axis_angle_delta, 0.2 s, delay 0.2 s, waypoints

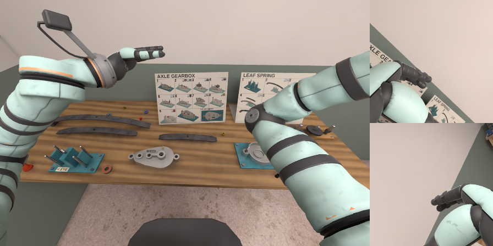R 446 -405 589, 99 10 -8, 10 -99 -4, 81, tips 13 -10 103, 18 89 104, 3 90 105. L 443 61 490, 17 -98 10, -96 -14 23, 81, tips 13 10 103, 18 -89 104, 3 -89 105. Base. Head 0 41. Camera 121 2 590, 69 0 -72, 0 -100 0

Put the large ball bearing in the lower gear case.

right position: 4.8 3.0 -0.7; rotation: -0.95 0.00 0.32 30.1; thumb: 0.0 0.0 0.0
left position: 0.1 -0.1 0.0; rotation: 0.61 -0.51 0.60 0.2
base: 0.0 0.0 0.0
